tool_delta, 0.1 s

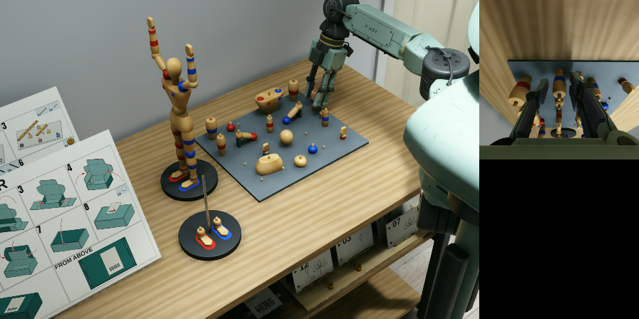R 155 1003 1381, -25 95 -18, 58 0 -82, 38. Base. Camera 1058, -3 66 75, 100 5 0

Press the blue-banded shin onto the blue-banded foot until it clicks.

R500500500500500501462
